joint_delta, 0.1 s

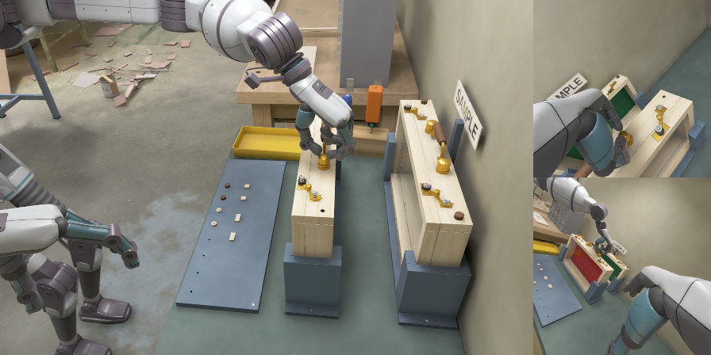R joints 74 99 -54 111 118 -34 -29, 620 -515 348, 25 15 -96, 84 46 29, 119, tips 21 -14 152, 30 130 154, 6 130 155. L joints 106 12 -80 65 58 -64 38, 933 -110 273, -1 0 -100, -95 32 0, 2, tips 23 -42 134, 27 -75 135, 9 -54 93. Torso joints 473. Base. Camera 952 -829 783, -16 77 -62, 99 15 -6

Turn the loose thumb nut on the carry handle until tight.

R500500499500501500499500t500500500 L507468484500399387748501t501500499i500500501m500500500 B500500500
